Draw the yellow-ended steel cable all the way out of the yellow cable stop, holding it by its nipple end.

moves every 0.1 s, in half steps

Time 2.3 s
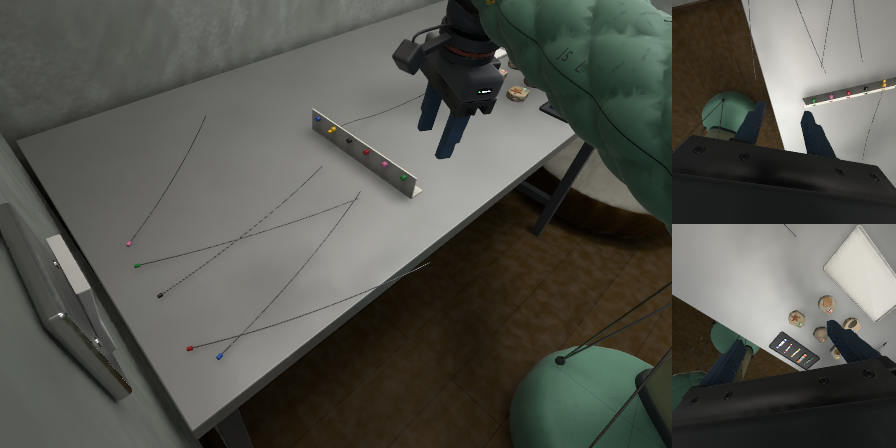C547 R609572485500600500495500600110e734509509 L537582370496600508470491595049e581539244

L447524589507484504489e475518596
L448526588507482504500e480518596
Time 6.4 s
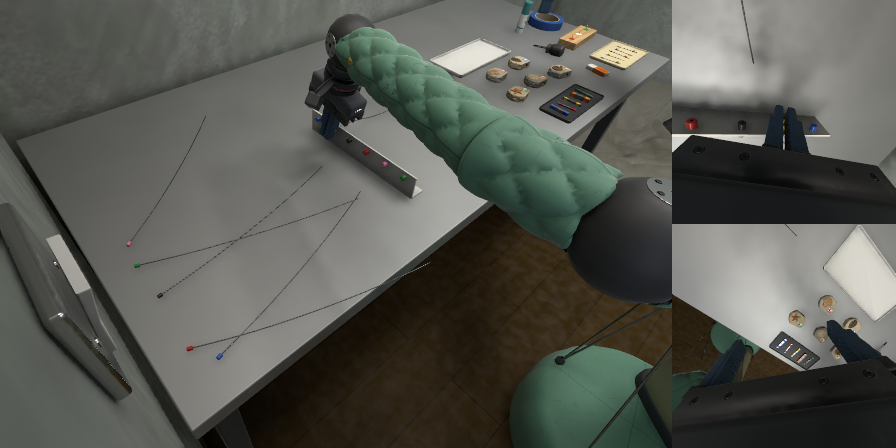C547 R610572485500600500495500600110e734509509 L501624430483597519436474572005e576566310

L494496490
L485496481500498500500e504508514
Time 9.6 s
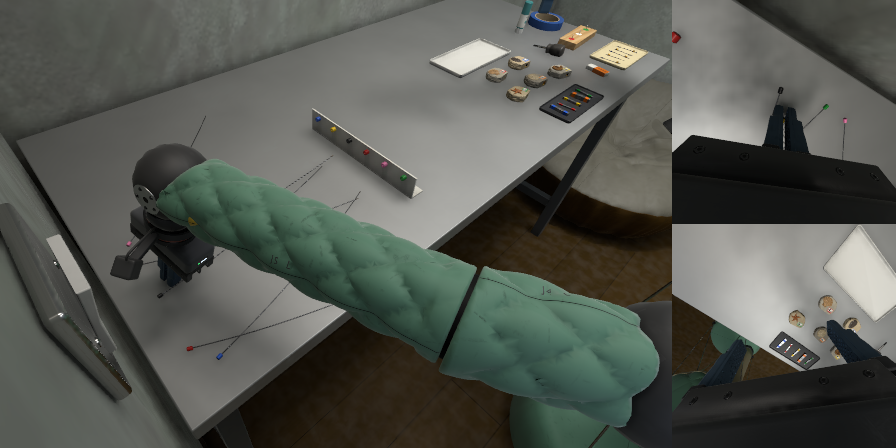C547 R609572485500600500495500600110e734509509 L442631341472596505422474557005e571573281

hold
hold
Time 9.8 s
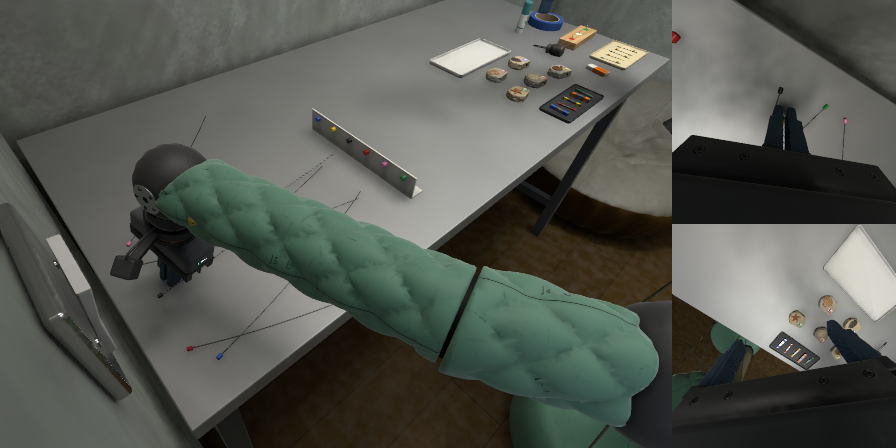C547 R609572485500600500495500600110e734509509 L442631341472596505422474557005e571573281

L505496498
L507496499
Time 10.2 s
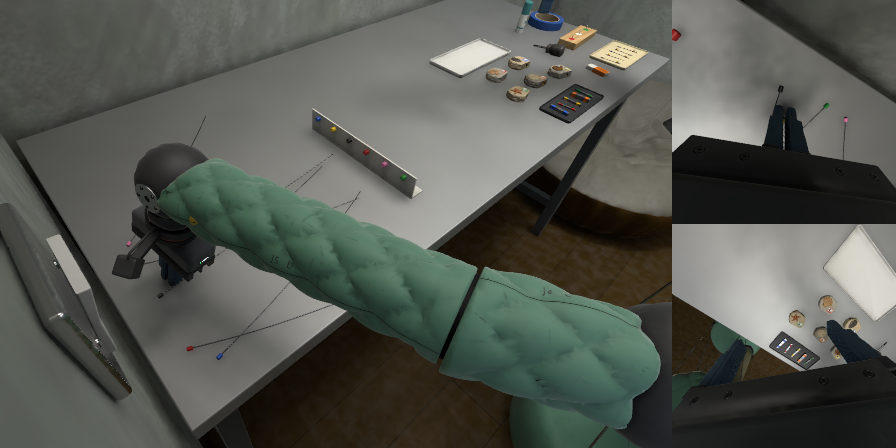C547 R609572485500600500495500600110e734509509 L443631342472596505422474557005e571573280

hold
hold
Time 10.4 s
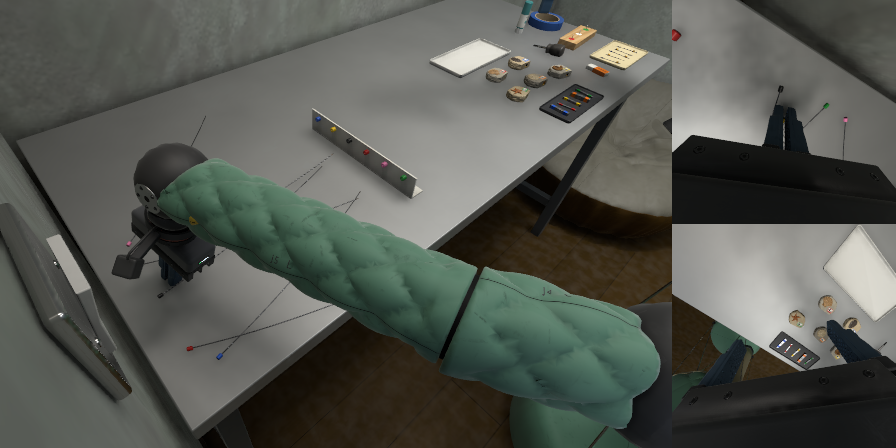C547 R609572485500600500495500600110e734509509 L443631342472596505422474557005e571573280

hold
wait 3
L500496500500500500510
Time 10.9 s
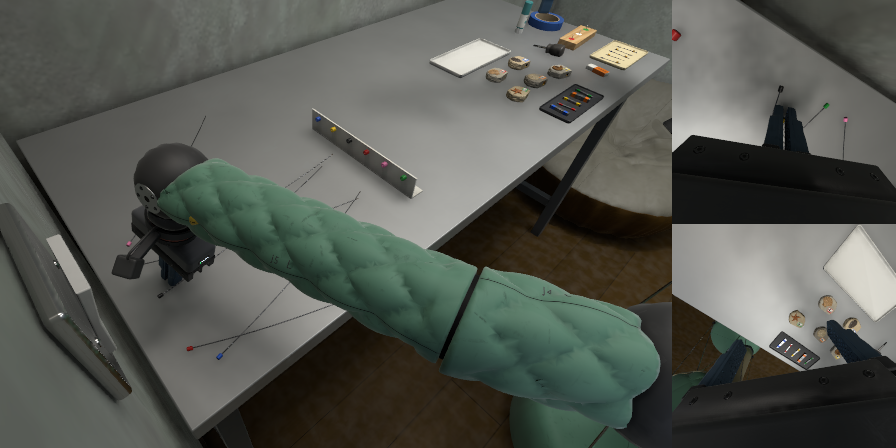C547 R609572485500600500495500600110e734509509 L443631342472596505422474557005e571573280

L499496502
L501496503
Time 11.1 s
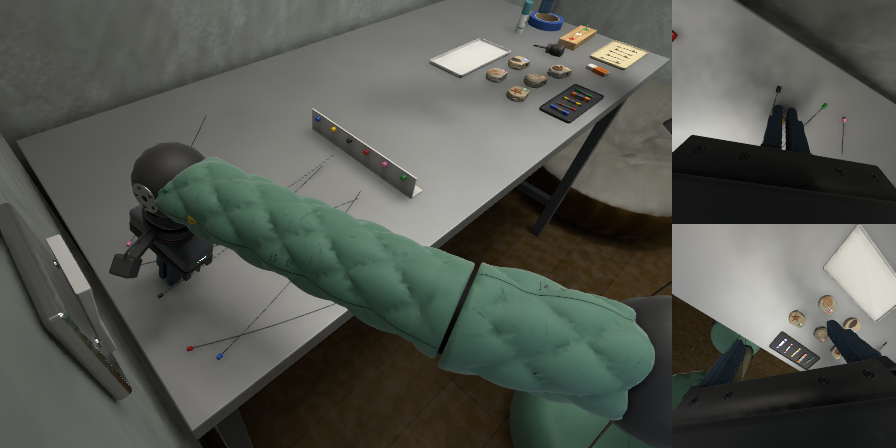C547 R609572485500600500495500600110e734509509 L442631342472596505422475558015e571573283

L503494499
L505482498
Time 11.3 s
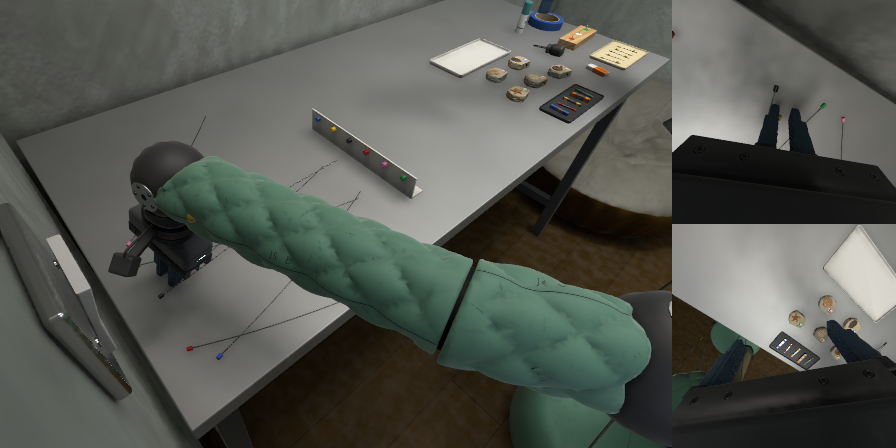C547 R609572485500600500495500600110e734509509 L442631342472596505422475557015e572573284

L508464498500500500515
L514440499
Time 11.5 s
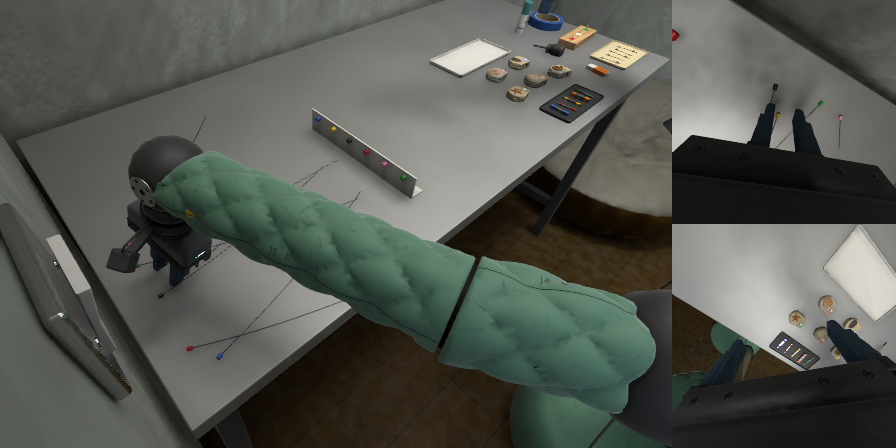C547 R609572485500600500495500600110e734509509 L442628342472596505422475557030e572572283

L520422502500500500532
L529414505e505460498
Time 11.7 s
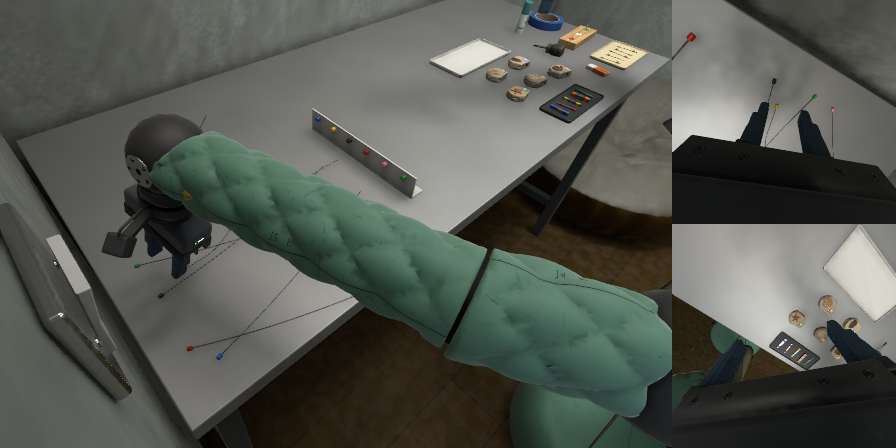C547 R609572485500600500495500600110e734509509 L444620343472596505422475557051e572567280

L537416504500500500540e506456489
L538426505502500501533
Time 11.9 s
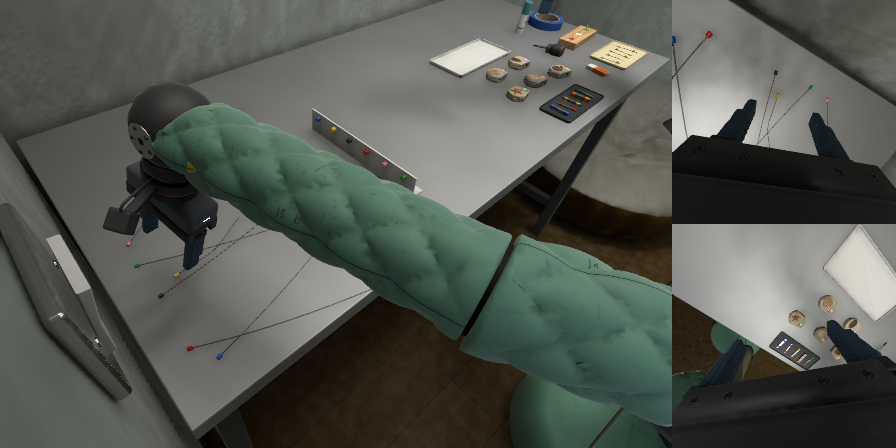C547 R610572485500600500495500600110e735509509 L447611343472596505422475558083e572561276

L536444506502500501527
L528462504
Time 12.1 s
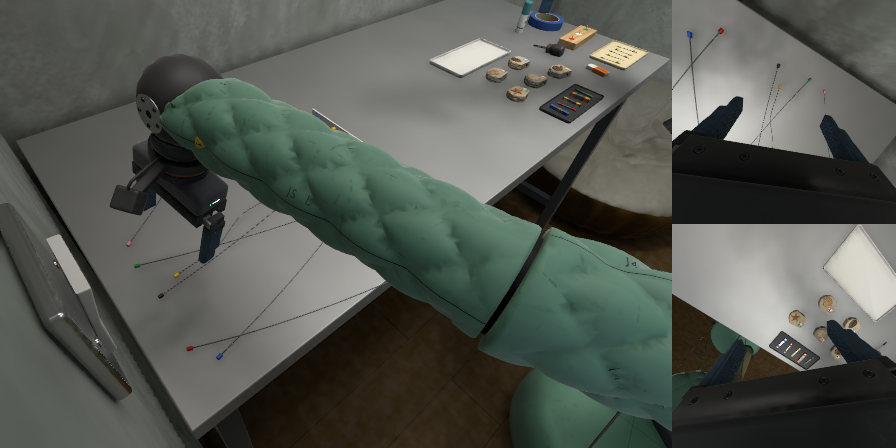C547 R610572485500600500495500600110e734509509 L451605344471596505422474557110e573557272

L520472502
L512486500
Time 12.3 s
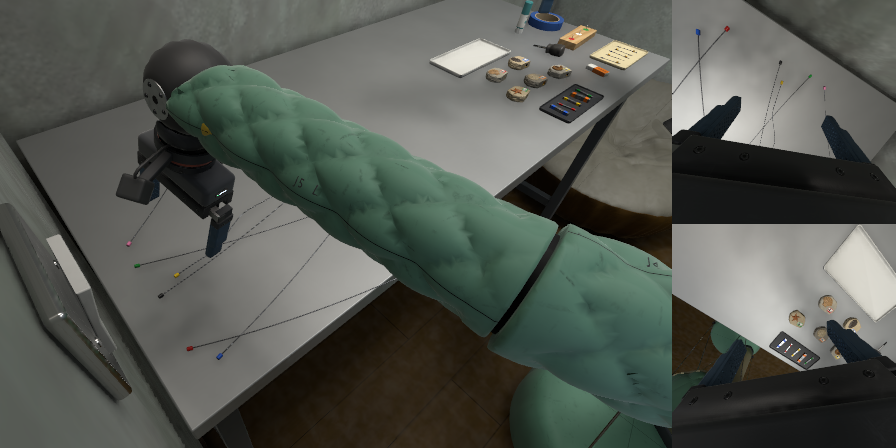C547 R609572485500600500495500600110e734509509 L453603345472596505422474557110e573556270

L507492499
hold
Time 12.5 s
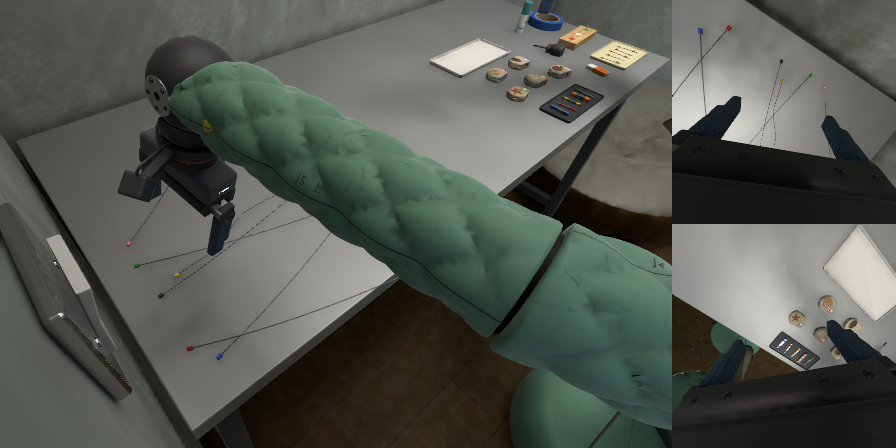C547 R609572485500600500495500600110e734509509 L453602345472596505422474557110e573555269

hold
hold
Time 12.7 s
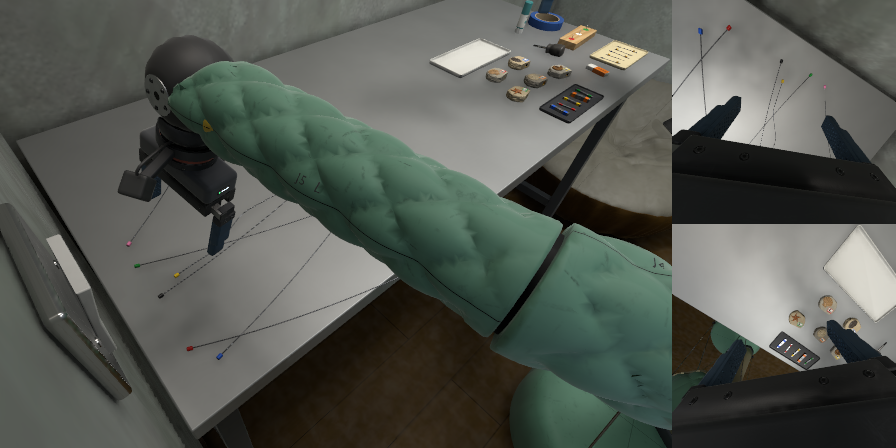C547 R609572485500600500495500600110e734509509 L453602345472596505422474557110e573555269

hold
hold
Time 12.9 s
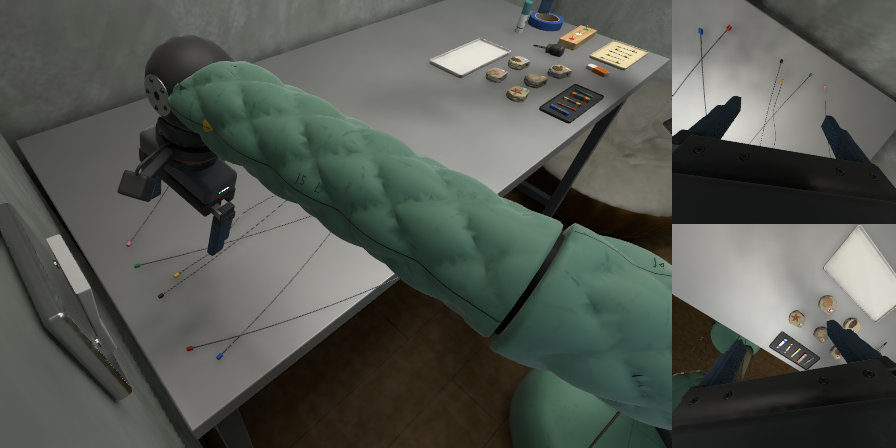C547 R609572485500600500495500600110e734509509 L453602345472596505422474557110e573555269

hold
hold
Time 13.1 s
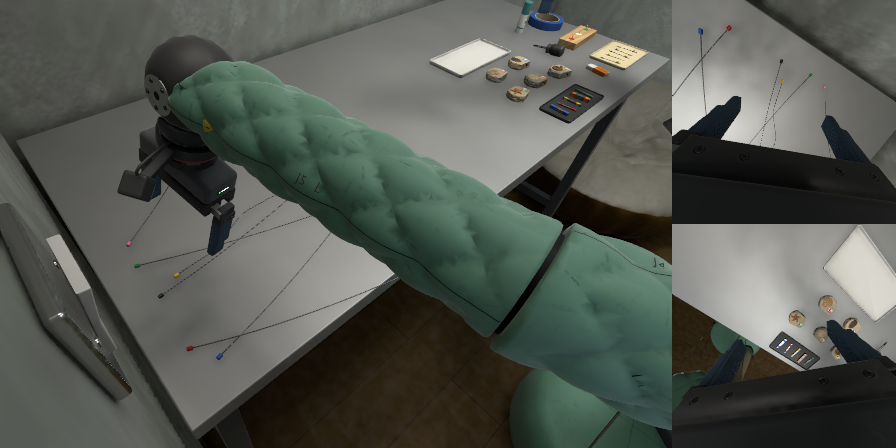C547 R609572485500600500495500600110e734509509 L453602345472596505422474557110e573555269

done
